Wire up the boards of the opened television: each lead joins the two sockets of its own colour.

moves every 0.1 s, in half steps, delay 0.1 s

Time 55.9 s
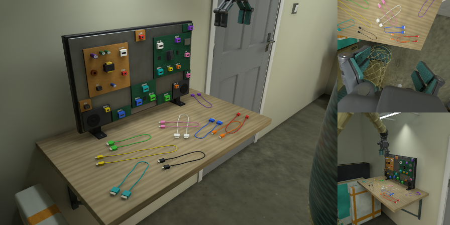C526 R559535496500600499580500560112e671442470

hold
R500502498
R498510498e500512500
R498522500e500524500
R500532500e500534500
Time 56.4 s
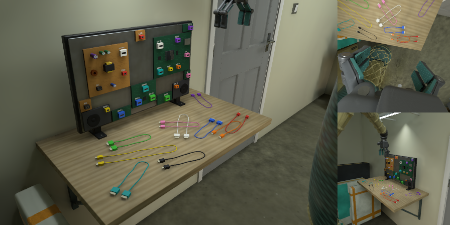C526 R559537496500600499580500560112e671443471

R500540500e500538500
R500550498e498542502
R498548498e498542502
R498544500e498540500
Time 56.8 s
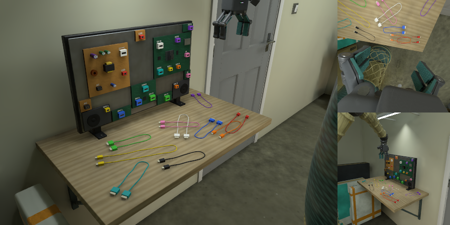C526 R559547496500600499580500560112e671451471

R500540500e500540500
R500536498e502540500
R500538498e500540500
R500540500e500540500
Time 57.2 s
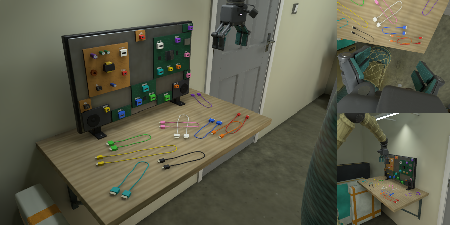C526 R559556496500600499580500560112e671460471

R500538500e500540500
R500538500e500540500
R500538498e500538498
R498538498e500540500
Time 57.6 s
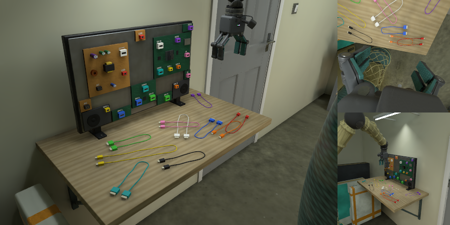C526 R559565496500600499580500560112e671469471

R498538500e500540500
R500538500e500540500
R500540498e500540500
R500538498e500540500
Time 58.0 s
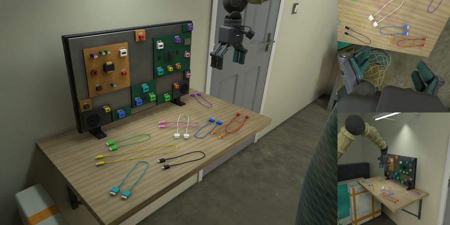C526 R559574496500600499580500560112e671478471

R500538500e500540500
R498538500e500540500
R500536500e500540498
R500528498e502538496
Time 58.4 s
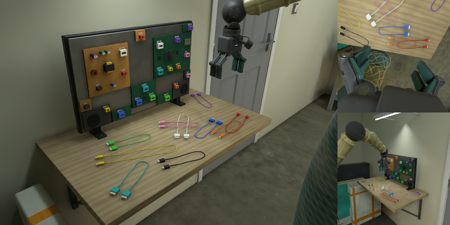C526 R559582496500600499580500560112e671487471

R500514498e502524498
hold
hold
hold
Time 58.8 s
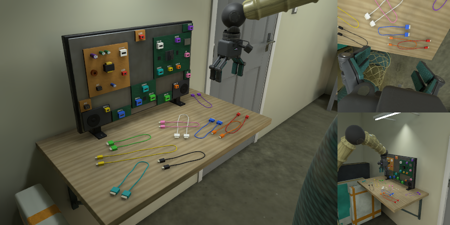C526 R559585496500600499580500560112e671492470

hold
hold
R478516502500494500500
R455532506500484502500
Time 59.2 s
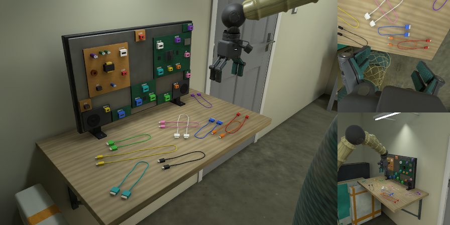C526 R558585496500600499580500560112e671492470

R437548511500476502500
R427556514502468504460
R417560513501458506460e428546546
R410564514501452506460e426554548
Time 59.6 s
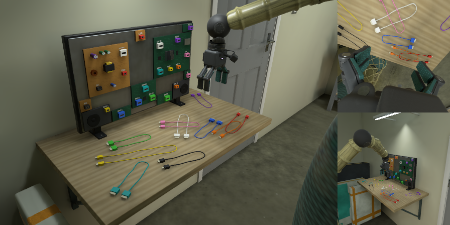C526 R544596498499600499565501576107e658496476

R408568516503450506460e424556544
R408568516503448508468
R408566514503448508500
R412568514505452508500
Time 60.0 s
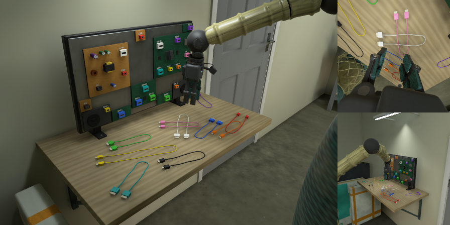C526 R524611502495600499532503595041e641509486

R414568515505456506500
R423566513503462506500e434564524
R439560511503472506500e448556520
R459554509504482504500e461542513
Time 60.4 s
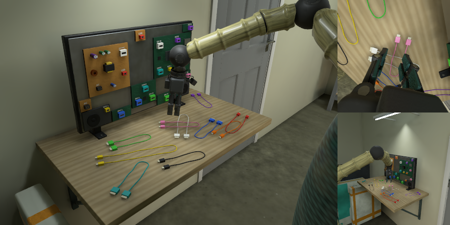C526 R506626505491600499501501600041e624522492

R478544504
R492536499502498502500
R498520500
hold
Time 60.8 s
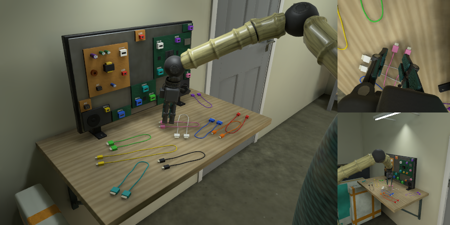C526 R502635506490599500495500600041e618529494

R500498500
hold
R500502500500500500485
R500516498
R500528496
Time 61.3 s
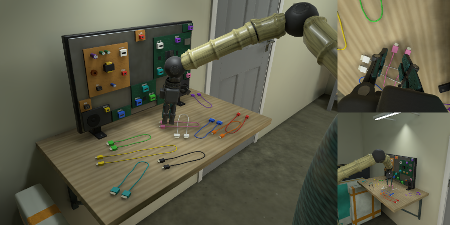C526 R502636506490599500496500600039e618529494

R500532496
R500528498
R500522500e497516506
R500514500
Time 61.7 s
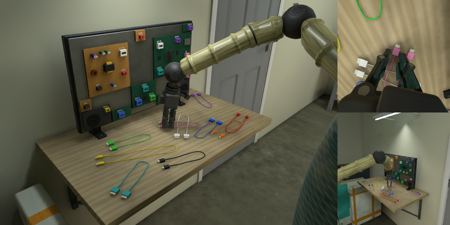C526 R502642505490599500496500600026e616531495

R500508500
hold
R500506500500500500474
hold
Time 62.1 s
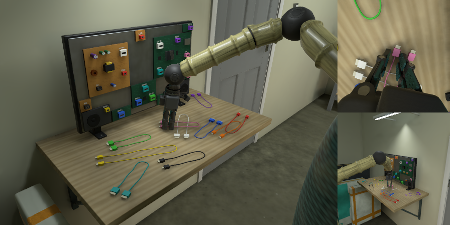C526 R502643505490599500496500600026e616533495

hold
hold
hold
hold
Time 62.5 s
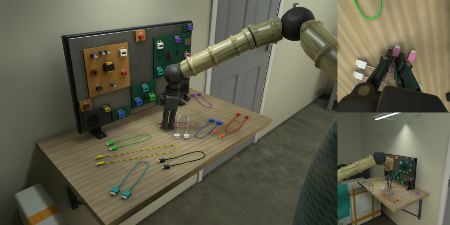C526 R502643505490599499496500600016e616533495

R502478502
R504450502
R516422505e533466495
R529410511e549464496
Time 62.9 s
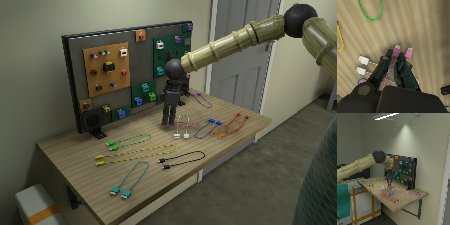C526 R503636506489599500496500600016e618530494

R542402520500508500500e561454491
R552402525500516500500e565450486
R546396524502522500500e560448481
R536392523502528500500e548448476
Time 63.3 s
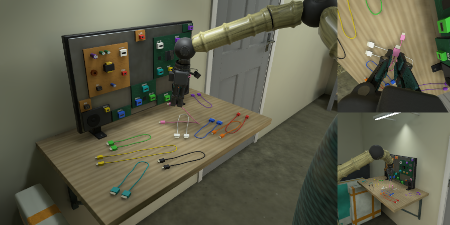C526 R513615510489599501504499600016e630520492

R524388524502532502500e537446471
R516388521502534502500e527448466
R510386519504536502500e517448463
R506386519504536504500e513450463
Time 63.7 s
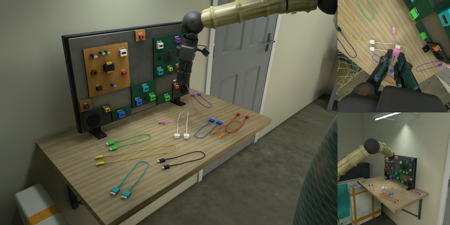C526 R518590515487599506528498596016e639509486

R504386518502536504500e509452463
R504386518502536504500e505456462
R503390516504532504500e501460464
R501396514504528504500e497466466
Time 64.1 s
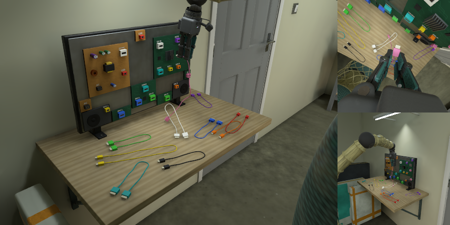C526 R519565520486598511553498585016e642498478

R501410512502522504500
R501428512500516504500
R501446510500510502500
R505462506502506500500
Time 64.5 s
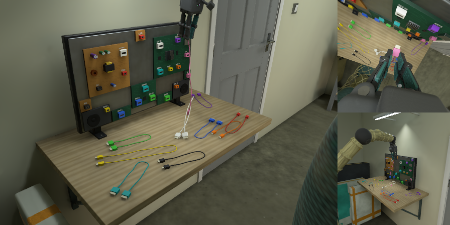C526 R520546523485598514566499575016e641492472

R527482512502504500500
R555500519e553504511
R570508526e565510516
R572510526e563510512
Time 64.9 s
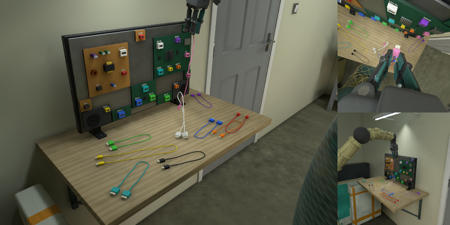C526 R528543526485598515567499574016e646491471

R566510522
R565506520
R568506522
R568510524e560514507
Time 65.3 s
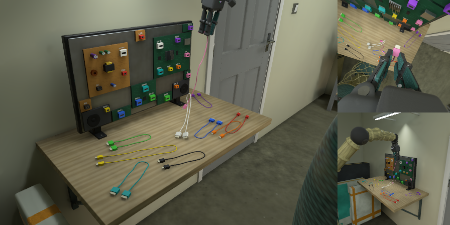C526 R543545531485598515567499574016e660493473

R568510524e559518509
R560514521e554518507
R535532515
R507558509
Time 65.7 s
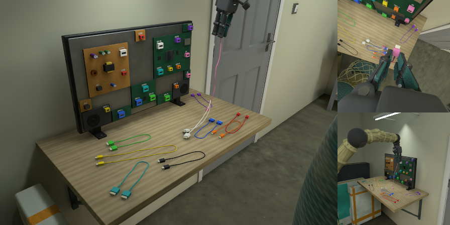C526 R557549536485598515567499574016e673496474

R491586509
R489606513500502500500e498530528
R488616521500504502500e491538535
R485618531500504502500e481536534
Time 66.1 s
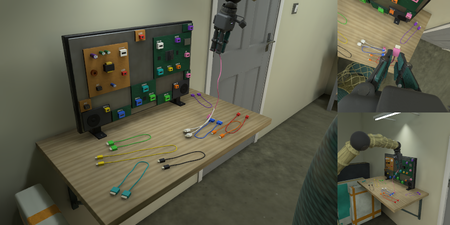C526 R556569539486598515568499573016e673501478

R478616540500506502500e471536534
R474612546502506502500e461540537
R471606554502506502500e455544536
R469598560502506502500e449546536
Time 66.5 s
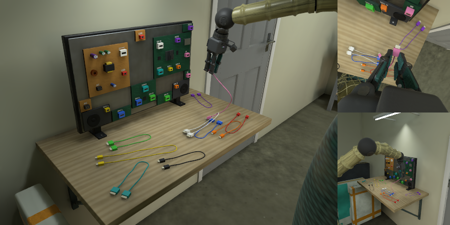C526 R551594548486598515571499570016e667509486

R467576559502504502500
R463548553502504502500
R464522541
R469504531
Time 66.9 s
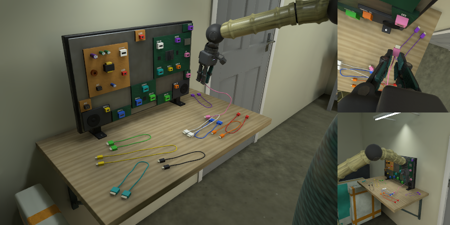C526 R544610560485598516574500568016e655518493

R481496516
hold
R500496500
hold
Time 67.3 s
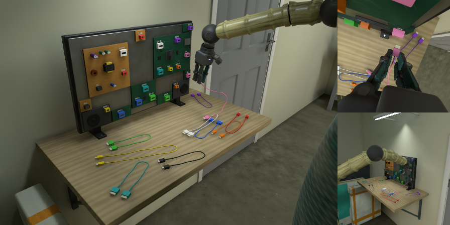C526 R541610563485597517574500568016e649520494

hold
hold
hold
R498496498
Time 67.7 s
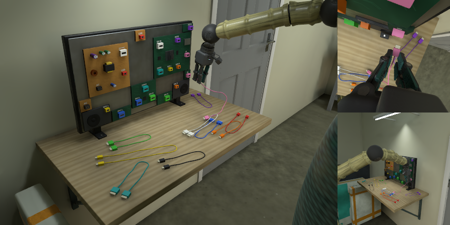C526 R541610564485597517574500568016e650520494

hold
hold
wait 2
R490494501
R480488500
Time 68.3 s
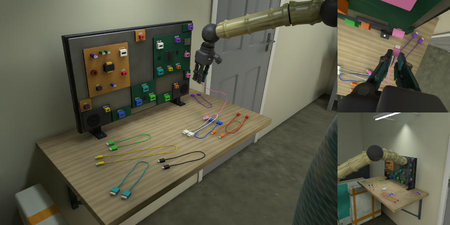C526 R541609563485597517574500568016e649520494

R480488500
R488492501e492508505
R496496502e497508506
hold
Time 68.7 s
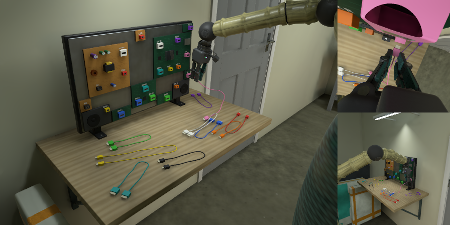C526 R537607564485597517574500568016e646521495

hold
hold
hold
hold
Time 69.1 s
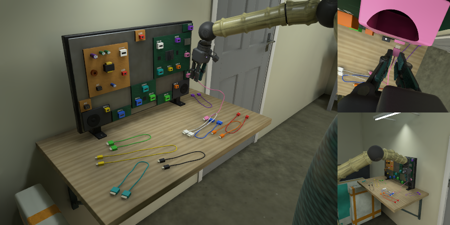C526 R537607564485597517574500568016e646521495

hold
R498498500498498500500
R498498502
R496498504
R494498503
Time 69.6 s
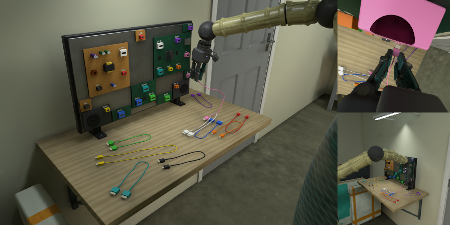C526 R537607564485598515573501568016e646522495

R492498505
R491498509
R489498511
R485500515
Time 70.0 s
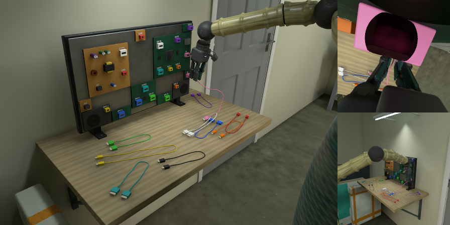C526 R536607566485598515573501568016e644522495

R483500517
R483500517
R485500515
hold
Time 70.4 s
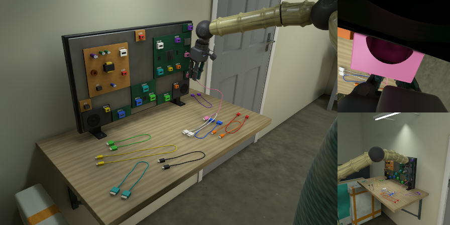C526 R535607567486598514573501568016e642523496

R491502507
R496502502
R500502498
R502500496
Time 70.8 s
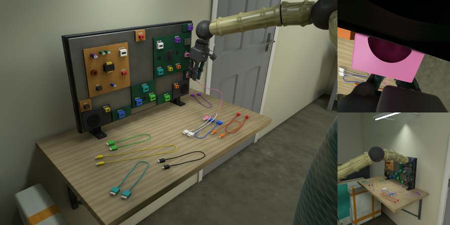C526 R535607567486598514573501568016e642523495

R503500494
hold
hold
R500500498
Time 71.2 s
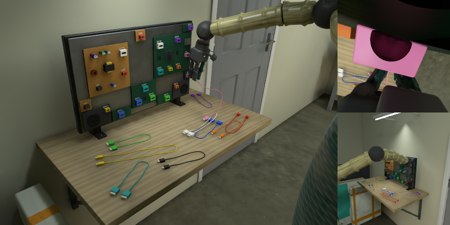C526 R535607566485598516573500568016e643522495

R500500500500500500511
hold
R498500498
hold
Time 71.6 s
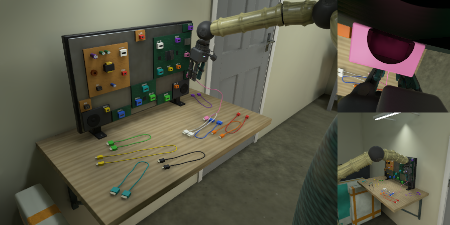C526 R536607567485598516573501568027e644522495

hold
hold
hold
R511478487
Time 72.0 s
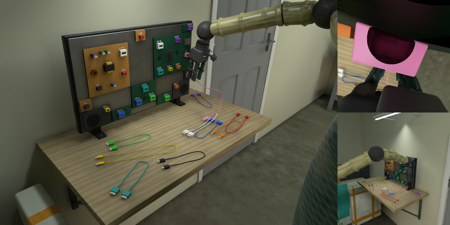C526 R535607566485598516573501568027e643522495

R527458470e539476489
R547448450e564466481
R562454435500496498489e580460475
R573470422503482494500e593464474
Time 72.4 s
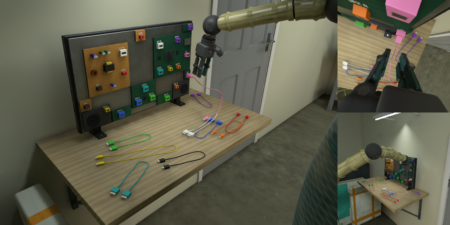C526 R543599559484597516573500568027e652517492

R580486415505464490500e601476475
R582496413507442485500e598490478
R576504412512422479500e592502484
R558516411512414477500e573510490
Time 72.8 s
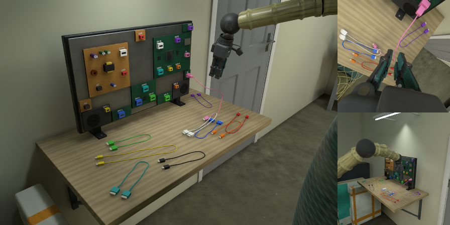C526 R559596540487598517545491589016e673511487

R538530411510412475500e547512496
R509548414510412475500e510512505
R483562420510414475500e475510514
R456572430508416477500e440508521
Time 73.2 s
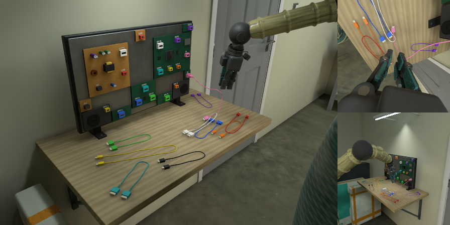C526 R565604521492598519479479596016e684513485

R439578439506424478500e418510525
R434584446503446484500e408512524
R438582452501470492500e410514520
R453574468500488498500e428518518
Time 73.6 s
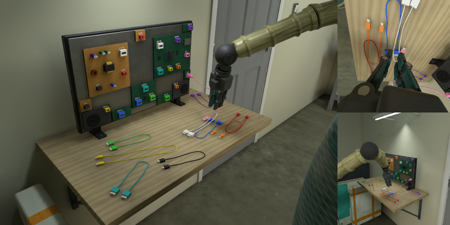C526 R553621508496598520434483573016e667515490

R469566483e448520516
R484554497e469520513
R496540504e485518511
R500520504
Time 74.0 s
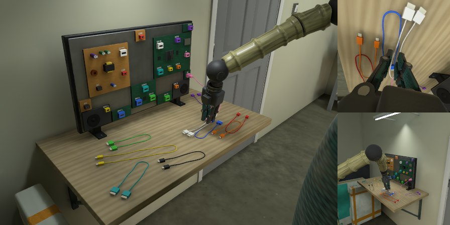C526 R547635505496598520431483571016e655519494

R500506500
hold
hold
R500512502
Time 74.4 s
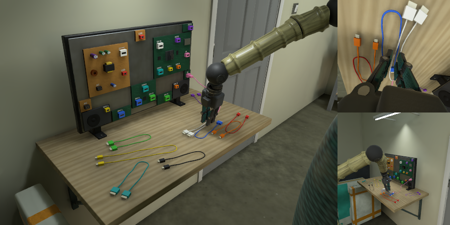C526 R547637505496598520432483571016e654520495

R499522506
R497524506
R498518504
R500512502
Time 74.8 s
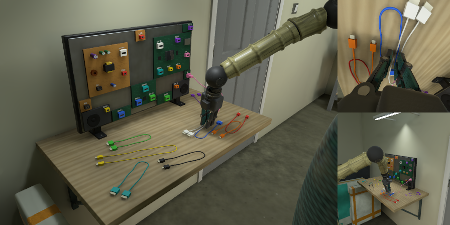C526 R546641507496598520432483571016e652522495

R500506500
hold
hold
R500500500500500500484
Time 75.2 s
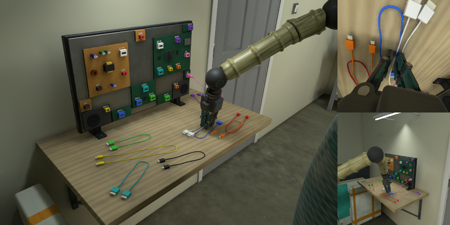C526 R546642507496598520432483571016e652522496

hold
hold
hold
R498496498
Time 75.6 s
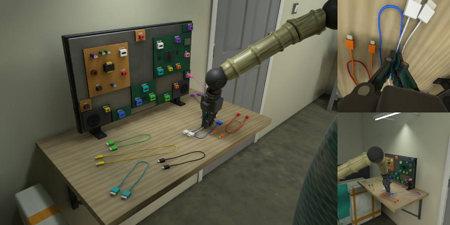C526 R546642507496598520432483571002e652523496

R496484498498500500500e506500501
R496466496496500500500e510496497
R496452496494500497500e515490493
R496440498494500497500e517486491
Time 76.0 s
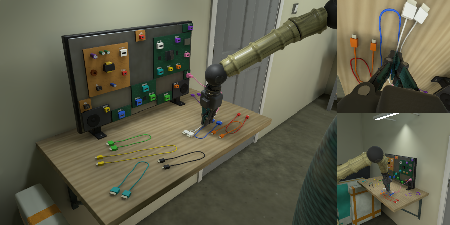C526 R546637506496598518432484571002e653522495

R499428506492500497500e525484492
R505422514490502497500e529486492
R506420523490502499500e529490492
R508420525490500499500e527492492
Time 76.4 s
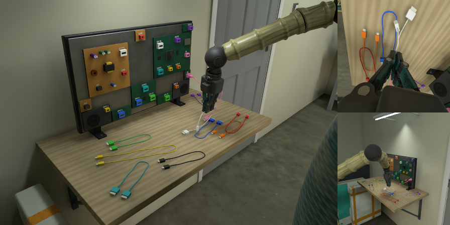C526 R546621508498599512432490573002e658519494

R508422529490500497500e523492494
R509426533490500497500e515492493
R505436531492500497500e508494495
R506446527494500497500
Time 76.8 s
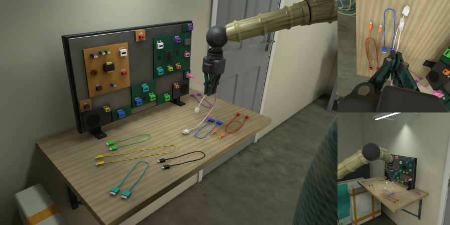C526 R548604515499600504432496573002e663517492

R504458522494502497500
R502466518
R501482508498500500500
R500494502
